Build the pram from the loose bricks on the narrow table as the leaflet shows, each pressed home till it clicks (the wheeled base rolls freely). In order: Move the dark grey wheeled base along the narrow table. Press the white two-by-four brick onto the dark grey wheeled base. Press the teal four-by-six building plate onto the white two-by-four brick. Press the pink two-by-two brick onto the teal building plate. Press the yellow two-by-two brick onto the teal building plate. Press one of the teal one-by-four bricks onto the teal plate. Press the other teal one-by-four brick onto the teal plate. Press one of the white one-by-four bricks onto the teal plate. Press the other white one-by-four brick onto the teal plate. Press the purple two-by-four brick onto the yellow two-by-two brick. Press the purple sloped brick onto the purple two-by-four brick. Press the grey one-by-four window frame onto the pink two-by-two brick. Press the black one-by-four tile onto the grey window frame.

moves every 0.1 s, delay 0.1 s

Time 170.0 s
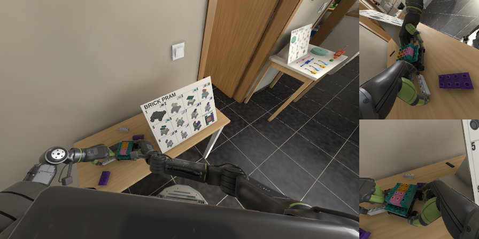C553 R438658313428569499498500600051t517502624i516593625m507543574r490540566l479539560e548618270 L403660302496600507413500451044t516493625i515414626m506456574r490460566l479461560e390601217

Lt499497500i500504500
Rt496501500 Lt500497500i500504500
Ri498497501 Lr500500499l500500499
Ri498496501 Lt501491500i501509500m500500498r500500498l500500498
Rt496502500 Lt501484499i501516499m500500497r500500497l501500497
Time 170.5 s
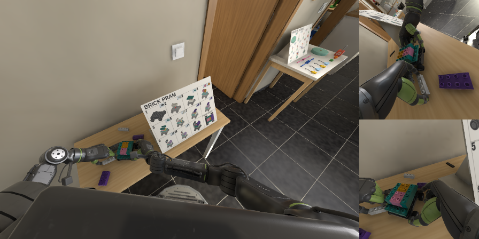C553 R438658313428569499498500600052t516502624i515593626m507543574r490540566l479539560e547618270 L403660302496600507413500451041t515492625i515416626m506456574r490460566l478461560e390601217

Rt497503500i499498500 Lt501483498i501516498m500500497r500500497
Rt499507500i500495500m500500499r500500499l500500499 Lt501482498i501517498m500500497r500500497l501499497
Rt500509501i501493501m500500497r500500497l500500497 Li502518498m500500497r500500497
Rt499508501i500493501 Lm500500497r500500497l501500498
R501505500m500500497r500500497l501500497 Lm500500497r500500497l500500498
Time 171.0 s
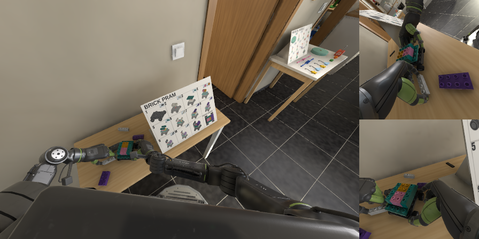C553 R438658313428569499498500600050t516503624i516593626m507543572r490540564l478539558e548618270 L403660302496600507413500451039t515490624i515417626m506456569r490460561l479460555e390601217

Rt498506500m500500497r500500497l501501498
Rm500500497l501501498 Lm500500497r500499497l500500498
Rm500500497r500501498l500501498
Rt498507500 Lm500500497l500499498
Rr500501499 L500500501
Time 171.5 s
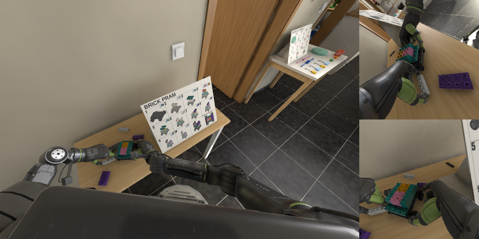C553 R438658313428569499498500600050t517503624i516593626m507544568r490540560l479540554e547618270 L403660302496600507413500451039t515490624i516417626m506456565r491460557l479460553e390601217

Lm500499498r499499499
Rm500501499r500501499
Rl500500499 Lr499498499l500499499
Rm500501498r499501498
Rt498505500i499494500m500500499 L501496500
Ri499495500 L501489500
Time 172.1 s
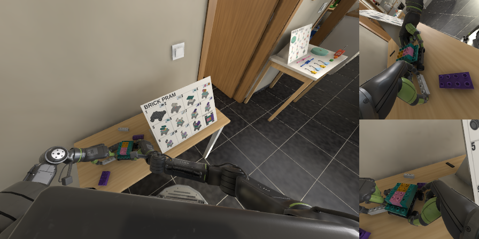C553 R438658313428569499498500600051t517503624i516593626m507545565r490542558l478541553e547618270 L403659303496600507413500451039t515490624i516417626m506455562r490458556l478458551e390601217

Rr500500501 L499480499500502500500
Rt498504501i499497501m500500501l501500501 L496471496500504500500e494491497
Rt498502501i499498501m500499502r500499502 L499464496500508500500
Rm500499503r500499502l501499502 L507461501500513500500
Rt498503500i500495500m500500503r500499502l500499502 L520464508499516501500
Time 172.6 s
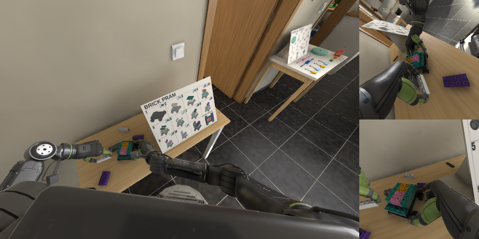C553 R438658313428569499498500600051t517503625i516594626m507544567r490541560l479540554e547618270 L403644302497600508408500462039t515490624i516417626m506455562r490458556l478458551e385596218

Rt498507500i500492501 L533471514499516500500
L540481513500516500500
Ri499493501 L542489508500517500500
Rm500500499l501501499 L535498504500516499500
Rr500501499 L525506503500512499500
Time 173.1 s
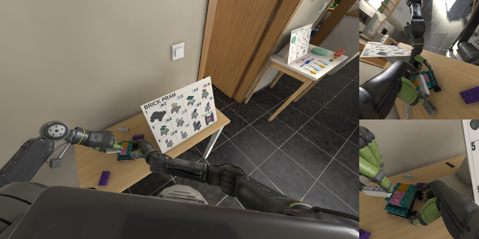C553 R438658313428569499498500600051t517503625i516593626m507544569r490541561l478540555e547618270 L422635307499600508400499492039t515490624i516417626m506455562r490458556l478458551e378592234

L515508502500507499500
Rm500500499 L506504501500503500500
hold
Rr500500499 Lt502482499i500517498r500499500
L501499500
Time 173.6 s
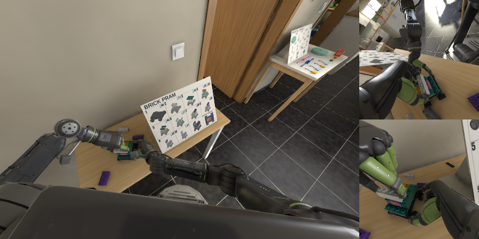C553 R438658313428569499498500600051t517503625i516593626m507544568r490542560l479541555e547618270 L426637308499600508400499499039t515490624i515417626m506455562r490457556l478458551e378592237

Rm500500499l500500499 L502499496500499499500
L503499488500498499500
L502499486500497499500
L501499492
L501499498
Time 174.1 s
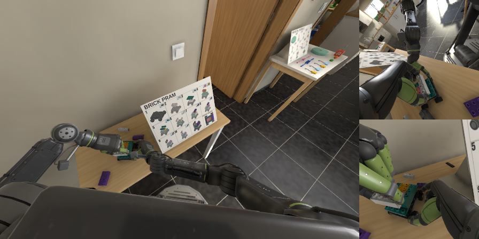C553 R438658313428569499498500600051t517503625i516593626m507544567r490541560l478541554e547618270 L427637303501600508400501496039t516490625i514417625m506455562r490457556l478458551e379593232

hold
hold
Lt499482498i502517498
hold
L501501500500502501500
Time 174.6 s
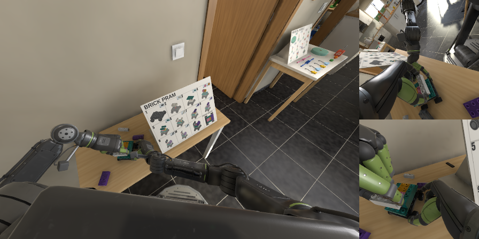C553 R438658313428569499498500600051t517503625i516593626m507544567r490541560l478541554e547618270 L427637303501600508400501496039t515490625i514417625m506455562r490457556l478458551e379593232

L502502500500504501500
L502507500500504501500
L502513500
L501514502
L500510504
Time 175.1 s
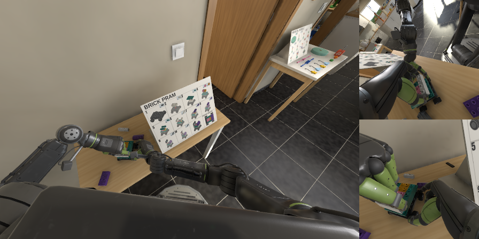C553 R438658313428569499498500600051t517503625i516593626m507544567r490541560l478541554e547618270 L427642304499600508400499500039t515490625i515417625m506455562r490457556l478458551e380594234

L500507504
L501507503501500500500
L501506501
hold
L500502501
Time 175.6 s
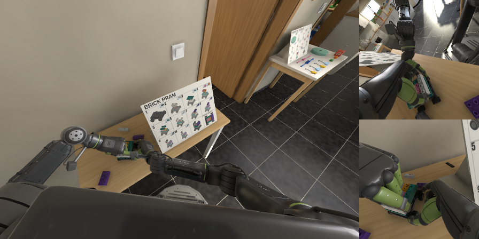C553 R438658313428569499498500600050t517504625i516594626m507544567r490541560l478541554e547618270 L427645305500600509400499500039t516490625i515417625m506455562r490457556l478458551e380595234

Rt497506500
hold
Rr500500499
Rm500500499
Rr500501499 L499501501t499473496i503526496m500500501
Rl500500499 L496500501t499468494i503531494
Rm500500499 L494500501t499467493i503533492
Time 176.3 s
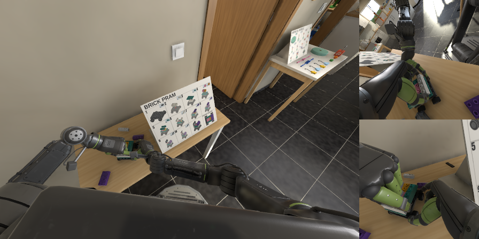C553 R438658313428569499498500600050t517504624i516594626m507544566r490542559l478541554e547618270 L427645305500600509400500500039t516490625i515417625m506455563r490457556l478458551e380595234

Rt496506500r500500499 L494500501
Rt496505500
L502499501
Ri500493500 L506499501
Rt495504500 L508499501
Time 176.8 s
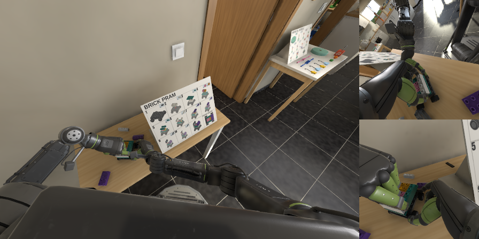C553 R438658313428569499499500600050t517504624i515594626m507544565r490542558l478540553e547618270 L426645305500600509400499501039t515490624i514418625m506455563r490457556l478458551e380595234

Ri500493501 L507499501
Rt495503500i500495501m500500501r500500501 L502499501i504529494m500500499
Rt496502500i500496501m500500502r500500502l501500501 L499500501
Rt496501500i500497501m500500503r500499503l501500502 L499502500
Rm500500503l501499503 L500505499t501463493
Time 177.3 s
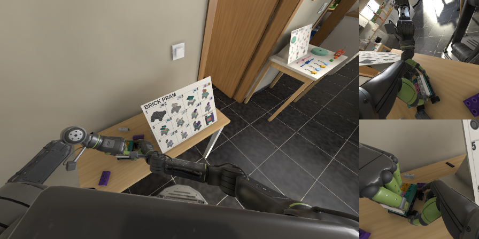C553 R438658313428569499499500600051t517504624i516595625m507544567r490542559l479540553e547618270 L427645305499600509400499500040t515492624i515420625m506455562r490457556l478458551e380595234

Rm500500503r500499502 L500507499
Rt496504500i500492501m500500501l500500501 L501509499t501465494
Rt496505500i500489501m500500499r500501499l500501499 L501510499
Ri500490501m500500497r500501498 L500509499t503465494i504530493
Rt495505500i500492501l500501498
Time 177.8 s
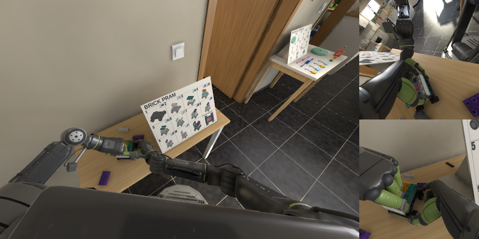C553 R438658313428569499499500600050t517504624i516594626m507544569r490541561l479540555e547619270 L427646305499600510400499500040t514492624i514420625m506455562r490457556l478458551e381595234

Rm500500498r499500498
Rt495504500i500493501m500500498
Rm500500499
Rt495503500i500494500
Rm500500501
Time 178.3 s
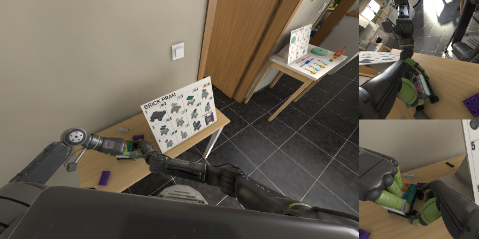C553 R437658313428569499499500600050t517504624i516594626m507544565r490542559l478541553e547619270 L426646305500600510400500500040t515492624i515420625m506455562r490457556l478458551e380595234

Ri500494501 L500504499t502469495i503526495
Ri500495501m500500501r500500501 L500498499t502472496i503524496
Rt496502500i500496501m500500502l501499501 L501496499t501486499i501512499
Rt496502500i499497500m500500502r500500502l501499502 L501496499t500501500i500501500
Rm500500502 Lt500502500i500499500
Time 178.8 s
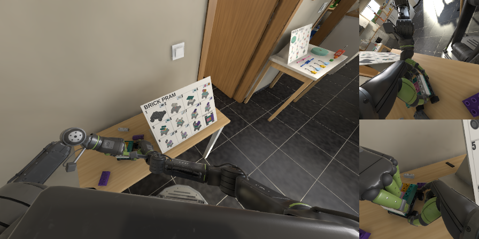C554 R438658312428569499499500600052t517503624i516594625m507544568r490541560l479540554e547619269 L427646304500600509400500500041t515493624i515418625m506455562r490457556l478458551e381595233

Rt496503500i499496500 Lt500504500i500497500
Ri499497501r500500501 Lt500508500i500491500m500501503r500501502l500501501
Rt497502500m500500501l500500501 Lt500506500i500490500m500501506r500500504l501502505
Rt497501500i500498501m500500502r500499501 Lt500501500i500494500r500501504l500501504
Rt497502500i500496500r500499501 Li500499500m500500506r500503504l501502504
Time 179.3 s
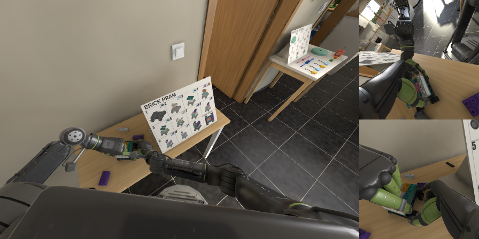C553 R438658313428569499498500600051t517503624i516595626m507544570r490541562l478540556e547619270 L427645304500600509400500501053t515500624i515408625m506456567r490457560l478460554e380594233

Rt496505501i499493501m500499500 L501495500m500500506r500502504l500501504
Rt496506501i499492501m500500497r500501498l501500498 L501487500m500500505r500501504l501501504
Rt496505500i499494501 L498482505501500500500t500499500r500499503l500499503
Rt496507500i500492501m500500497r500501498 L495481514504500500500r500500502l501500501
Rm500500499 L491486525507500500500t500502500i500497500m500500501r500500502l500500501
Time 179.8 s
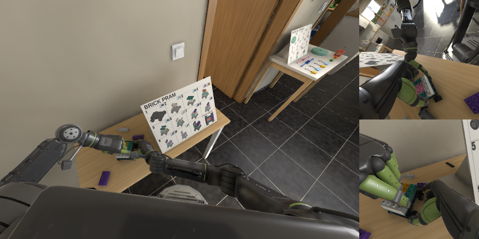C553 R438658313428569499498500600051t517503625i516594626m507544567r490541560l479540554e547618270 L426639307500599512400500500051t515498624i515409625m506456574r490459565l479461559e379593235

L487494536510501500500
L485501543512501500500
L484506544513501500500
L484510542513501500500
L484512542513500500500
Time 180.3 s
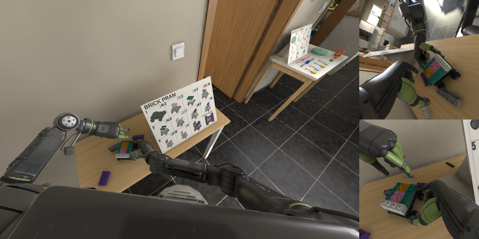C553 R438658313428569499499500600051t517503625i516594626m507544567r490541560l479540554e547619270 L417640329500595532400500502054t514500624i515406625m506456574r490459566l478461560e380596245

L485515542513500500500
Rr500500499 L485517541512500500500
L487516536511501500500
L490513528509501500500
L494508518506500501500
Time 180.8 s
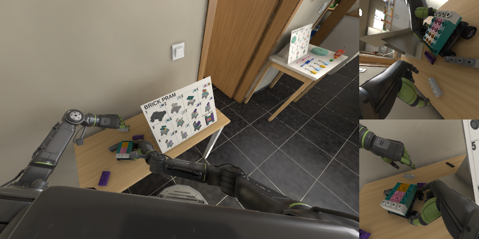C554 R438658312428569499499500600051t517503625i516594626m507544567r490541559l479540554e547618269 L410648350502586551400500503054t514500624i515406625m506456574r490459566l478461560e387602256

hold
L500499500501500500500
hold
hold
hold
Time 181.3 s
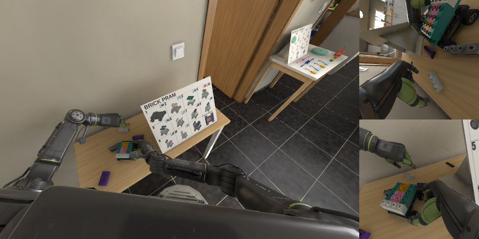C553 R438658313428569499499500600051t517503625i516594626m507544567r490541559l479540554e547618270 L409649352501585553400500503054t514500624i515406625m506456574r490459566l478461560e388603257

L501510495
L501521492
L501523494
L500518498
L501513499
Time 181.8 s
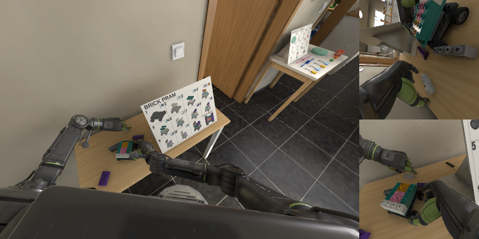C553 R438658313428569499499500600051t517503625i516594626m507544567r490541559l479540554e547618270 L409658350501585553400500503054t514500624i515406625m506456574r490459566l478461560e391606256

L501507500500500500500
hold
hold
L500499499t500494500i500505500
hold
Lt500494500i500505500
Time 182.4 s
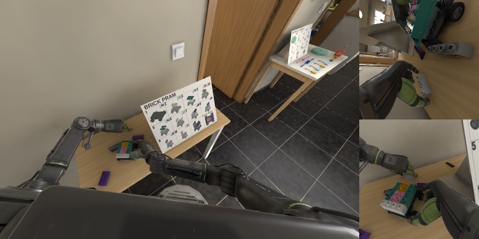C553 R438658312428569499499500600051t517503625i516594626m507544567r490541559l479540554e547618270 L409660350501585553400500503050t514497624i515409625m506456574r490459566l478461560e391607256

Lt500495500i500505500
Lt500495500i500505500
Lt500495500i500505500
Lt500496500i500505500
Lt501495500i501506500m500500499r500500499l501500499
Lt501488500i501512500m500500497r500500497l501500497
Rt495506500 Lt501482499i501517499
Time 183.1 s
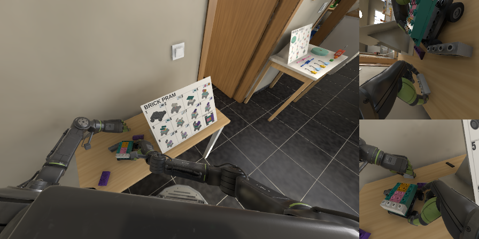C553 R438658312428569499499500600051t517503625i516594626m507544567r490541559l479540554e547618270 L409660350501585553400500503040t515491624i515416625m506456574r490459566l479461559e391607256

Lm500500497r500500497l501500497
Lt501482498i502518498m500500497r500500497l501499497
Lm500500497
Lm500500497r500500497l500500498
Lm500500497l500500498
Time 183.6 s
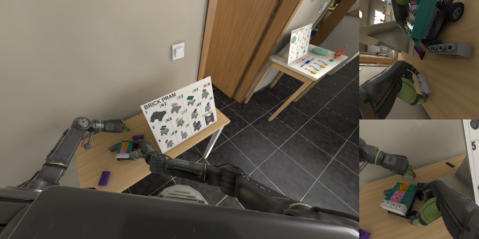C553 R438658313428569499499500600051t517503625i516594626m507544567r490541559l479540554e547618270 L409660350501585553400500503038t515489624i515416626m506456568r490460561l479460554e391607256

Lm500500497r500499497l500500498
hold
Lm500500497r500499498l500499498
L501499499
Lm500499498r499499498
hold
Lr500499499l500499500
hold
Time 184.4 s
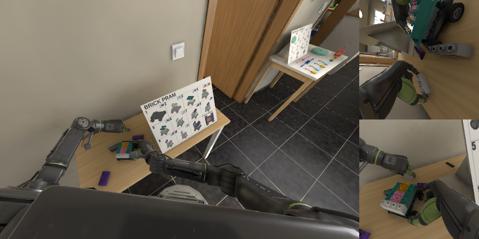C553 R438658313428569499499500600051t517503625i516594626m507544567r490541559l479540554e547618269 L409660350501585553400500503039t515489624i515416626m506455563r490458556l478459551e391607256

L500495499
L501489499
L502482497
L504476493
L509473485
L516474475500499500500
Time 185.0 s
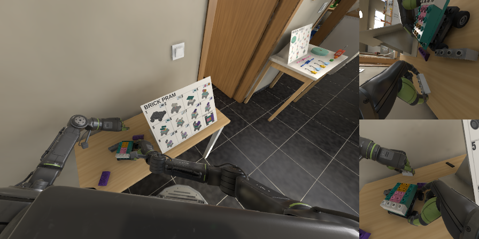C554 R438658312427569499499500600051t517503625i516594626m507544567r490541559l479540554e547618269 L410652348501585553400500503039t515489624i515416626m506455563r490458556l478459551e387604251

L520477469500498500500
L522478468
L522478467500499499500
L522479467
L520485471500499500500
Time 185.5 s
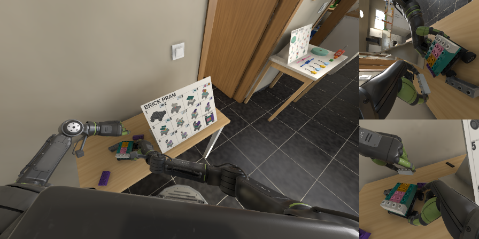C553 R438658313428569499499500600051t517503625i516594626m507544567r490541559l479540554e547619270 L421640332500585553400500500039t515489624i515416626m506455563r490458556l478459551e384600235

L515494478500499500500
L509499487
L504500495t503482498
hold
hold
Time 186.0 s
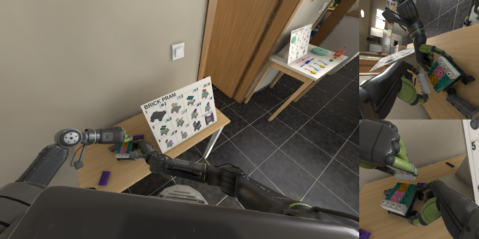C553 R438658313428569499499500600051t517503625i516594626m507544567r490541559l479540554e547619270 L426637324499585553400500499039t516489625i515416626m506455563r490458556l478459551e385599229

L501500500
hold
L501500500t500482498
hold
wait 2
L502502502
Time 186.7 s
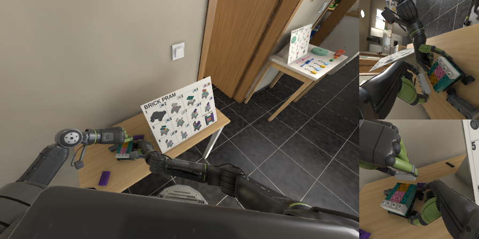C553 R438658313428569499499500600051t517503625i516594626m507544567r490541559l479540554e547619270 L426638324499585553400500499039t516489625i515416626m506455563r490458556l478459551e385600229

L502504504500501500500
L501509503
L501513500
L501511497
L500508495
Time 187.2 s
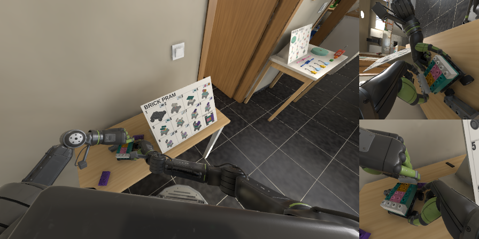C553 R438658313428569499499500600051t517503625i516594626m507544567r490541559l479540554e547618270 L427643324500585553400500500039t516489625i515416626m506455563r490458556l478459551e386601230

L500507496
L501506499
L501504500
hold
L501501500500501500500
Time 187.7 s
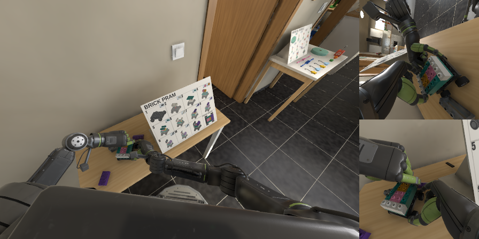C553 R437658313428569499499500600051t517503625i516594626m507544567r490541559l479540554e547619270 L427645323500585553400500500039t514489624i515416626m506455563r490458556l478459551e387602229

hold
hold
hold
L498501500t502478497i501521497
L496501499t503469494i502530494e501502499
Re499499503 L494500500t504468494i503532494e501501498
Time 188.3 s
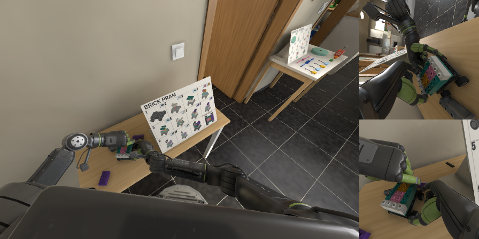C553 R437658313428569499499500600051t517503625i516594626m507544567r490541559l479540554e547619270 L426645323500584554400500501038t514489624i515416625m506455563r490458556l478459551e387602228

L495500500t504467493i504533493
L500500500i504534493
L504500500
L507500500
L508500500
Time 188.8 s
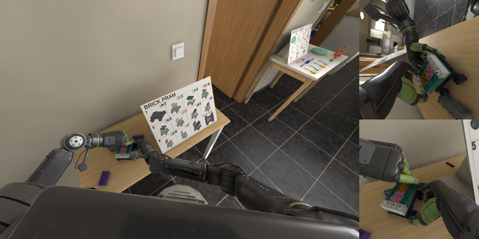C553 R438658313428569499498500600051t517503624i516594626m507544567r490541559l479540554e547618271 L426645323500585553400499501038t515489624i513417625m506455563r490458556l478459551e387602228

L505500500500500500500
Rm500500499l500501499 L501500500i505529494
L500502500
L500504500
L500508499
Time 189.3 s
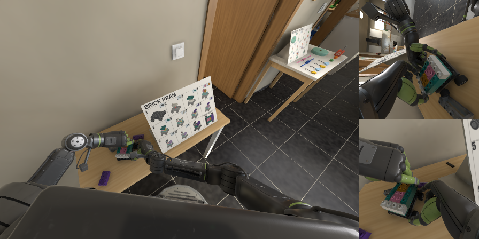C553 R438658313428569499498500600051t517503624i516593626m507544566r490541559l478541553e547618271 L426645323499584554400499500039t515491624i515419625m506455563r490458556l478459551e387602228

L500511499
L501511499
L501511499
Li504531493
hold
